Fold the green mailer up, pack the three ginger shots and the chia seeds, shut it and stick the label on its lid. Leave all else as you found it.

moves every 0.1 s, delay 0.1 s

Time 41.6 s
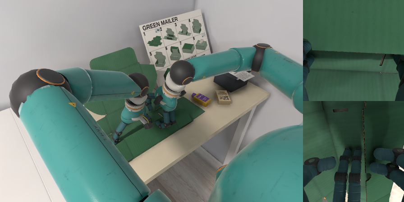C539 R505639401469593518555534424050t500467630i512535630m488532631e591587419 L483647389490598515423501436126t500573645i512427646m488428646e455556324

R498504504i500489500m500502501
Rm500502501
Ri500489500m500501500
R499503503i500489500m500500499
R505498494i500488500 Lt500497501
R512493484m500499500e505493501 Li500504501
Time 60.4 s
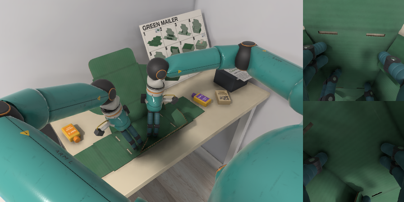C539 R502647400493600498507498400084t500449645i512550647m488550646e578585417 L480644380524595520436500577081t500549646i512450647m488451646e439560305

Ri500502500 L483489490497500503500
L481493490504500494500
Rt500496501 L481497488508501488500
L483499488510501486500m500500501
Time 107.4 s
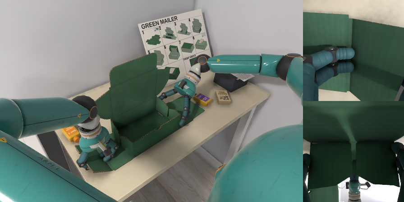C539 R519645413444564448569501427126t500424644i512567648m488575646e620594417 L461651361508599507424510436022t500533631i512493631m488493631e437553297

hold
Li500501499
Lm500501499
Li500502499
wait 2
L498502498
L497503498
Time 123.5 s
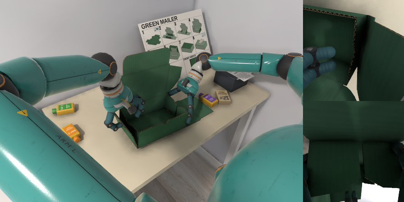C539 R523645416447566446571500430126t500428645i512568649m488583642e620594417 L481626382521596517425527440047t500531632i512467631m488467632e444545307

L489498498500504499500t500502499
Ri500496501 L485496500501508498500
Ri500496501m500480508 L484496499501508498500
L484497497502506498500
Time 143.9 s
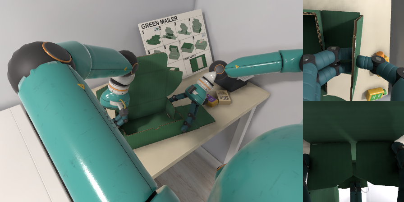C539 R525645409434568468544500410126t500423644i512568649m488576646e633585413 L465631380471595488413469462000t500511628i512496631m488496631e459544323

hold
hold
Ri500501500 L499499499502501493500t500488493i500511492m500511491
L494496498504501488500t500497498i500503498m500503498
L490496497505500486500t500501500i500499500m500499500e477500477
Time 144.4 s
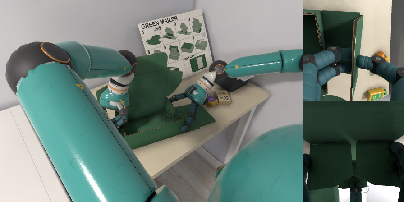C539 R525645409434568468544500410126t500423644i512567648m488576645e633585413 L465631380472595488413470462000t500511629i512496631m488496631e458544322

L489497496505500486500t500503500i500498500m500498500
L488497496505500486500t500504500i500496500m500496500
L487498496505500487500t500505501i500493500m500493500
L486501495505500487500t500514501i500484500m500484500
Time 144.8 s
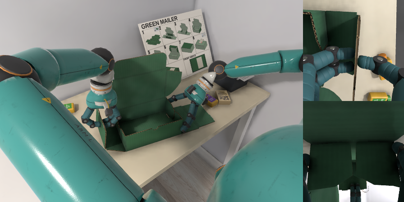C539 R524645408434568468544500410126t500423644i512568649m488576646e633586414 L460629378494600497408493461003t500514629i512494631m488494631e448545312

L487500495505500487500t500520503i500478500m500480500
L491493496505500487500i500480500m500480500
L495484498506500486500t500507500
L496479499506500486500
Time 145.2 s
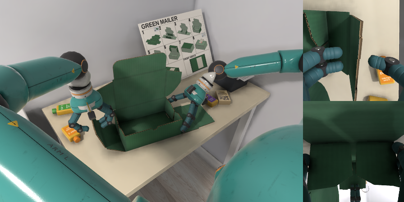C539 R524645408434568468544500410126t500423644i512568649m488576646e633586414 L456629376510599504409511461035t500530631i512477631m488478631e440549302

R500500500 L497478498505500486500
L498476498505500485500
L498476498505500486500
L498485499503500492500
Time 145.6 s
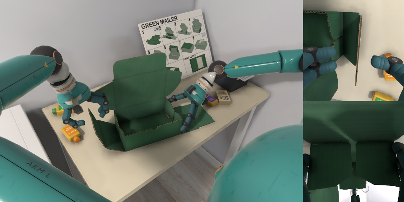C539 R524645408434568468544500410126t500423644i512568649m488576646e633586414 L455619376530594513413533463048t500533630i512468631m488468631e436551294

L500495499501500497500
hold
hold
hold
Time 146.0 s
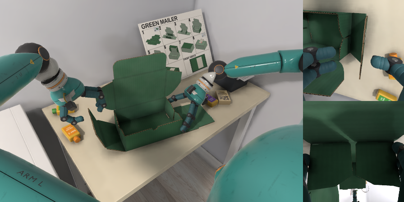C539 R524645408434568468544500410126t500423644i512568649m488576646e633586414 L455614376540590517417544465048t500533630i512468631m488468631e435552292

hold
hold
L501501500
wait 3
L492509494501501495500
L483518488502501490500
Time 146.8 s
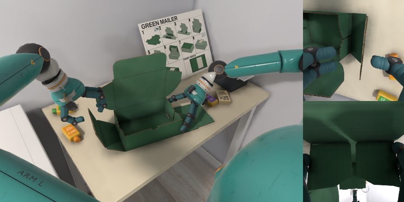C539 R524645408434568468544500410126t500423644i512568649m488576646e633586414 L455614376540590517417544465048t500533630i512468631m488468631e435552292

L479523486502501488500
L481522487502501489500
L485523489502501489500
L490523492503501490500
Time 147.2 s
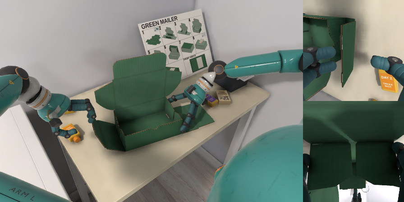C539 R524645408434568468544500410126t500423644i512568649m488576646e633586414 L449622371552583519424556467048t500533630i512468631m488468631e431561287

L497526497502501493500
L505525501501500496500
L513515505e501505505
L519501507e502495505
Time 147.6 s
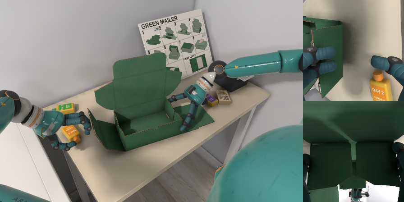C539 R524645408434568468544500410126t500423644i512568649m488576646e633586414 L447633368563575521431566470048t500533630i512468631m488468631e430570287

L522493509500500501500
L522492508
L522492508499500501500t500500499m500500499
L523492509499500502500
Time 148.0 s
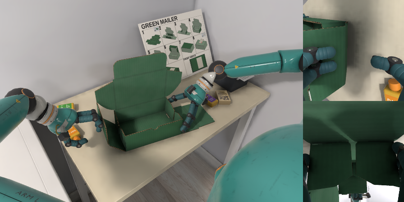C539 R524645408434568468544500410126t500423644i512568649m488576646e633586414 L455632372563575521431566470048t500533630i512468631m488469631e431568289

L524492510499501503500
L525494509499501503500m500497501
Ri500499501 L528498510498500505500m500495502
L523500509497500509500
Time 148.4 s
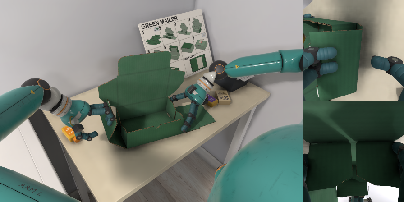C539 R524645408434568467544500410126t500422644i512568649m488576645e633586413 L464629376561577520429564470047t500533629i512469630m488469630e432564292

L521503508496500511500
Ri500498501 L519506507495500513500
L516510506494500514500m500499501
L514513506493500515500
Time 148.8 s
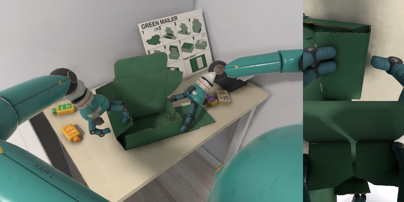C539 R524645408434568467544500410126t500422644i512568649m488576645e633586414 L473630380548586516421550466048t500533629i512468631m488468630e436558300

L510515504494500516500
L508516503495500517500
L508517503499499516500
L508516503503498513500
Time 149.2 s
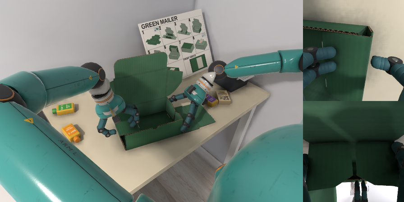C539 R524645408434568467544500410126t500422644i512568650m488576645e633586414 L478636381527596507412527462048t500533629i512468631m488467630e444553311

L505510501503499508500
Lm500500502
hold
Lt500498500i500499503m500501502
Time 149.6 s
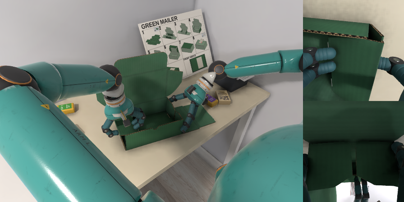C539 R524645408434568467544500410126t500422644i512568650m488576645e633586414 L479639383515598511409518461050t500535629i512468628m488467630e448549314

Lt500497501i500499504
L500507500
L500506501500501500500m500501502
L501505501500502499500t500497500i500498504
L502505502i500498504
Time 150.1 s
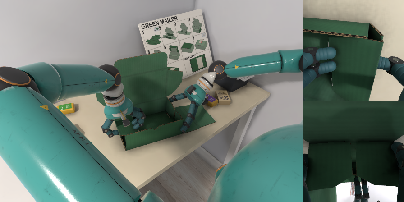C539 R524645408434568467544500410126t500422644i512568650m488576646e633586414 L479638383516598511409519462049t500535630i512469629m488467631e448549313

L503505503t500496500i500498504
L504506503t500496499
L504504502500501501500m500500499
L503504501500501502500t500498500i500500501m500499500
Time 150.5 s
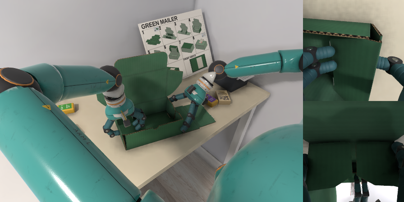C539 R524645408434568467544500410126t500422644i512568650m488576645e633586414 L480640384516598510409519463049t500533630i512466633m488468632e448550315

Lt500497500i500503499m500502499
L502502501t500495500i500505499m500504500
Lt500493499i500507498m500505499
Li500506498
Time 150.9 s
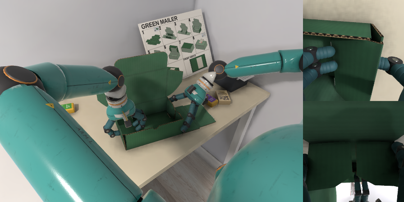C539 R524645408434568468544500410126t500422644i512568650m488576645e633585413 L480640384514599510408517463048t500533630i512467633m488469631e449550315

L501502501t500491498i500507498m500505498
L501505500502500502500t500484495i500512496m500511496e503497502
L500509500504499504500t500478492i500518494m500516494e504493501
L499511500505499505500
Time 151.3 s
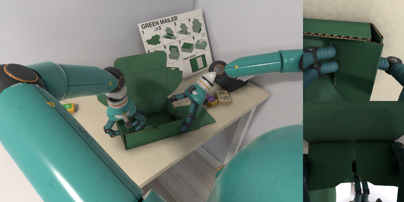C539 R524645408434568468544500410126t500422644i512568650m488576645e633586414 L480641384513599511408516463046t500532629i512468632m488470631e449549315

L498514499505499506500t500478491i500519493m500515494
L497517499504499506500
L496519499504499506500i500519495
L495522498504499507500
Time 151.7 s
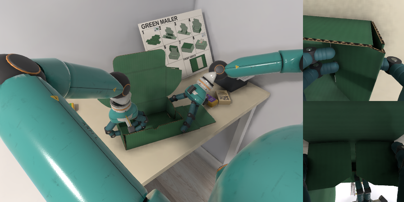C539 R524645408434568468544500410126t500422643i512568650m488576646e633586414 L480641384505598521408512463045t500532629i512467628m488471628e451545315

L494524497504500507500t500480492i500518498m500514496
L492526497503500507500t500482494i500516500m500512498
R499501502 L499501502497500499500t500485495i500514502m500509499
L498501502498500499500t500488496i500512503m500507500
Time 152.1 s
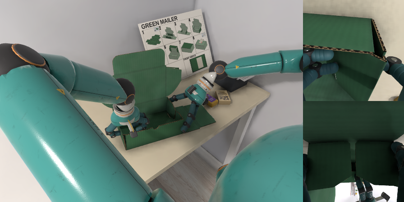C539 R524645408434568468544500410126t500421643i512567650m488576646e633586414 L480641384499596529407510463046t500532628i512466625m488471627e453541315

hold
Lt500490496i500509500m500502501
R499501499 L500505499t500493497i500507501m500500501
Rt500493497i500501499m500501500
